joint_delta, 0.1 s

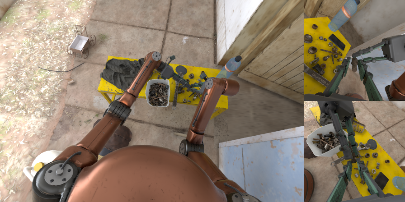R joints 42 -6 16 111 12 -111 113, 687 -186 613, 37 37 -85, 91 -35 24, 20. L joints 63 4 -9 60 77 -88 150, 703 -141 618, -23 -87 -43, -77 -11 63, 31. Torso joints 157. Camera 250 8 1421, 36 5 -93, 15 -99 0

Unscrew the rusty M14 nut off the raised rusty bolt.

R500500501501501500500480 L496504492510504506385500
